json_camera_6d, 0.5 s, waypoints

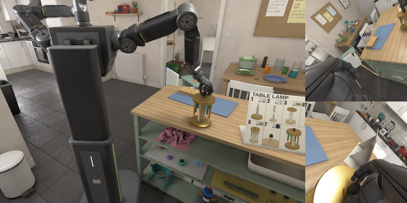R 327 -51 1053, 2 89 45, 95 13 -29, 28, tips 12 19 105, 20 59 106, 5 59 105, -8 36 49, -18 33 45. L -443 -478 1264, 3 90 44, -90 21 -37, 37, tips 12 -14 105, 19 -64 105, 5 -64 105, -8 -34 55, -18 -33 50. Base. Camera 1476, -1 -89 -45
{"right": {"position": [0.327, -0.051, 1.053], "rotation": [0.317, -0.436, 0.842, 0.948, 0.130, -0.290], "gripper": 0.028, "thumb": [0.012, 0.019, 0.105], "index": [0.020, 0.059, 0.106], "middle": [0.005, 0.059, 0.105], "ring": [-0.008, 0.036, 0.049], "little": [-0.018, 0.033, 0.045]}, "left": {"position": [-0.443, -0.478, 1.264], "rotation": [0.425, 0.390, -0.817, -0.905, 0.210, -0.370], "gripper": 0.037, "thumb": [0.012, -0.014, 0.105], "index": [0.019, -0.064, 0.105], "middle": [0.005, -0.064, 0.105], "ring": [-0.008, -0.034, 0.055], "little": [-0.018, -0.033, 0.050]}, "base": [0.000, 0.000, 0.000]}

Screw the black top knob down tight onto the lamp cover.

{"right": {"position": [0.325, -0.052, 1.053], "rotation": [-0.697, -0.319, 0.642, 0.717, -0.322, 0.618], "gripper": 0.027, "thumb": [0.012, 0.019, 0.105], "index": [0.020, 0.059, 0.106], "middle": [0.005, 0.059, 0.105], "ring": [-0.008, 0.035, 0.051], "little": [-0.018, 0.033, 0.046]}, "left": {"position": [-0.442, -0.478, 1.264], "rotation": [0.425, 0.390, -0.817, -0.905, 0.210, -0.370], "gripper": 0.037, "thumb": [0.013, -0.014, 0.105], "index": [0.020, -0.065, 0.105], "middle": [0.005, -0.064, 0.105], "ring": [-0.008, -0.034, 0.055], "little": [-0.018, -0.033, 0.049]}, "base": [0.000, 0.000, 0.000]}
